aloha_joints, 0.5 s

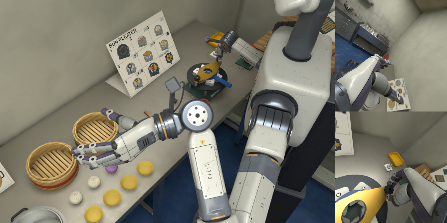R joints -18 24 29 111 -2 -84 58, 334 -565 136, 1 0 -100, 24 -97 0, 23, tips 14 27 124, 24 65 125, 7 64 125, -10 43 56, -22 42 51. L joints -2 74 46 140 36 -96 135, 438 474 667, 97 -4 -22, -3 -100 4, 96, tips 15 12 123, 21 -106 124, 4 -106 125, -13 -107 122, -28 -104 102. Torso joints 888. Base. Camera 158 839 1220, 20 -64 -74, -94 -35 4
[-0.032, 1.293, 0.800, 2.443, 0.625, -1.675, 2.353, 1.00, 0.015, 0.012, 0.123, 0.021, -0.106, 0.124, 0.004, -0.106, 0.125, -0.013, -0.107, 0.122, -0.028, -0.104, 0.102, -0.307, 0.412, 0.507, 1.944, -0.035, -1.471, 1.011, 0.24, 0.014, 0.027, 0.124, 0.024, 0.065, 0.125, 0.007, 0.064, 0.125, -0.010, 0.043, 0.056, -0.022, 0.042, 0.051, 0.888, 0.000, 0.000, 0.000]

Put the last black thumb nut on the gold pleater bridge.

[-0.033, 1.296, 0.796, 2.441, 0.624, -1.673, 2.356, 1.00, 0.015, 0.012, 0.123, 0.021, -0.106, 0.124, 0.004, -0.106, 0.125, -0.013, -0.107, 0.122, -0.028, -0.104, 0.102, -0.657, 0.682, 0.585, 1.885, 0.662, -0.917, 0.316, 0.35, 0.014, 0.021, 0.124, 0.024, 0.070, 0.125, 0.006, 0.071, 0.125, -0.010, 0.041, 0.058, -0.022, 0.041, 0.052, 0.888, 0.000, 0.000, 0.000]
